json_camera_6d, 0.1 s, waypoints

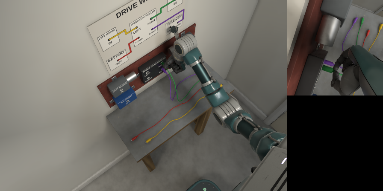R 108 -135 1080, -65 42 63, 69 -2 72, 0, tips 14 37 107, 19 52 108, 7 45 63, -10 43 56, -22 41 51. Base. Camera 1112, -12 -45 -89
{"arm": {"position": [0.108, -0.135, 1.080], "rotation": [-0.320, -0.905, 0.280, 0.692, -0.021, 0.722], "gripper": 0.000, "thumb": [0.014, 0.037, 0.107], "index": [0.019, 0.052, 0.108], "middle": [0.007, 0.045, 0.063], "ring": [-0.010, 0.043, 0.056], "little": [-0.022, 0.041, 0.051]}, "base": [0.000, 0.000, 0.000]}

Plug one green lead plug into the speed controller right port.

{"arm": {"position": [0.106, -0.136, 1.081], "rotation": [-0.326, -0.907, 0.266, 0.680, -0.029, 0.733], "gripper": 0.001, "thumb": [0.019, 0.051, 0.099], "index": [0.022, 0.040, 0.100], "middle": [0.007, 0.045, 0.064], "ring": [-0.010, 0.043, 0.055], "little": [-0.021, 0.041, 0.052]}, "base": [0.000, -0.001, 0.001]}
